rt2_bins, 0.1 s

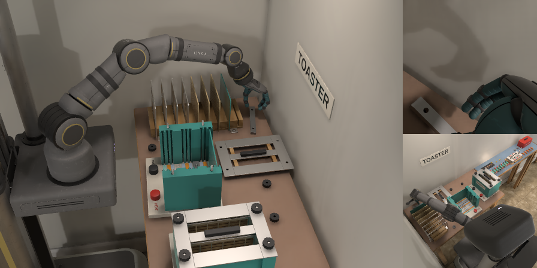R 645 186 59, -9 2 -100, 97 -20 -9, 30, tips 13 18 105, 18 60 106, 3 61 106. Base. Camera 268 -1018 1009, 12 75 -65, 99 -16 0

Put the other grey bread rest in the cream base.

0 128 128 128 128 128 128 159 128 128 128 128 128 128 128 128 128 128 128 128
